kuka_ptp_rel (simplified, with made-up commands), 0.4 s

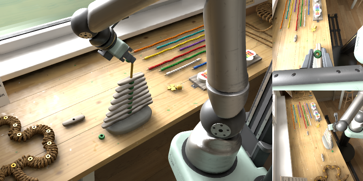R joints 32 8 -4 121 -37 78 -44, 220 -298 1063, -62 -28 -73, -41 91 0, 22. Torso joints 503. Base. Camera 449 481 1617, -24 -72 -65, -96 26 7

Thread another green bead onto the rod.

PTP_REL {A1 0.84, A2 -0.19, A3 -0.81, A4 1.41, A5 -0.90, A6 -1.77, A7 -0.32}
GRIP(0.0)
